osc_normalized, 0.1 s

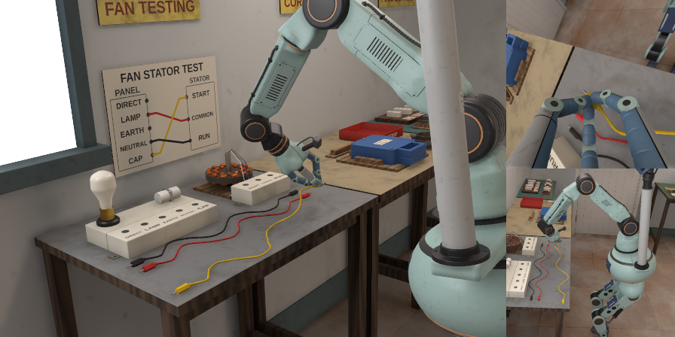R 407 -111 68, -28 -63 -73, 7 74 -67, 0, tips 0 -5 142, 9 2 144, -10 2 144. Base. Camera -407 1021 517, 65 -71 -28, -74 -67 -5

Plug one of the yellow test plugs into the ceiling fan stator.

[0.066, 0.014, 0.022, 0.076, 0.047, -0.069, 0.89, 0.000, 0.000, 0.000, 0.000, 0.000, 0.000, 0.000, 0.000, 0.000, 0.000, 0.000, 0.000]
